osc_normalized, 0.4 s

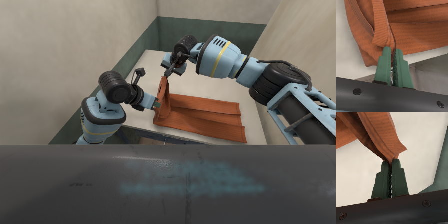R 622 6 324, 39 35 -85, 14 89 43, 4. L 412 49 325, 36 -48 -80, -59 -78 20, 5. Base. Head 0 54. Camera 93 0 714, 58 0 -81, 0 -100 0

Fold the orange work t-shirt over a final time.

[-0.060, -0.333, 0.089, -0.089, 0.066, -0.002, 0.99, -0.062, -0.334, 0.083, -0.010, 0.070, 0.047, 0.87, 0.000, 0.000, 0.000, 0.000, 0.000]
